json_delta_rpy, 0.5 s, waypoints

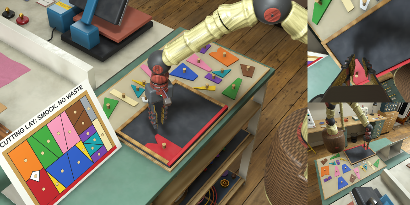R 528 341 91, 0 2 -100, -41 -91 -2, 25. Base. Camera -300 1231 1354, 50 -52 -69, -73 -69 -1

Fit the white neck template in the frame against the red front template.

{"arm": {"position": {"x": 165.8, "y": -103.7, "z": -16.2}, "rotation": {"roll": -0.5, "pitch": 0.0, "yaw": 22.1}}, "base": {"forward": 0.1, "left": 0.2, "turn_left": 0.0}}
